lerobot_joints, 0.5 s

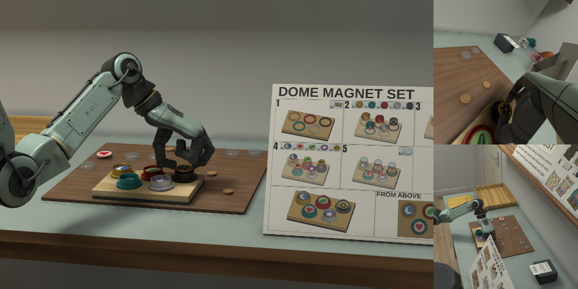R joints 21 10 109 -28 -94 44, 533 -261 53, 0 1 -100, 30 -95 -1, 18, tips 23 30 129, 23 81 131, 8 54 76, -13 52 68. Torso joints 632. Base. Camera -882 -771 622, 90 28 -32, 28 -96 -3
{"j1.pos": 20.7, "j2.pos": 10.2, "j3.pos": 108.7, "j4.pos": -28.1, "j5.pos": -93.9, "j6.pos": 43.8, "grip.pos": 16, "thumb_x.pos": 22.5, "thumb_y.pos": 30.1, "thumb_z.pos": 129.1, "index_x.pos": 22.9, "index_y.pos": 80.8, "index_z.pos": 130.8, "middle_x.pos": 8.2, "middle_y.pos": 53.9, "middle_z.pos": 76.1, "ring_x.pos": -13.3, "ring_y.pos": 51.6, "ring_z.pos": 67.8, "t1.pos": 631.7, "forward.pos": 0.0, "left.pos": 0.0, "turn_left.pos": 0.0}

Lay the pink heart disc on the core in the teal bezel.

{"j1.pos": 20.7, "j2.pos": 10.0, "j3.pos": 108.5, "j4.pos": -28.0, "j5.pos": -93.5, "j6.pos": 44.0, "grip.pos": 19, "thumb_x.pos": 22.5, "thumb_y.pos": 28.1, "thumb_z.pos": 129.1, "index_x.pos": 22.8, "index_y.pos": 85.2, "index_z.pos": 130.8, "middle_x.pos": 8.2, "middle_y.pos": 53.9, "middle_z.pos": 83.1, "ring_x.pos": -13.3, "ring_y.pos": 50.6, "ring_z.pos": 73.8, "t1.pos": 631.7, "forward.pos": 0.0, "left.pos": 0.0, "turn_left.pos": 0.0}
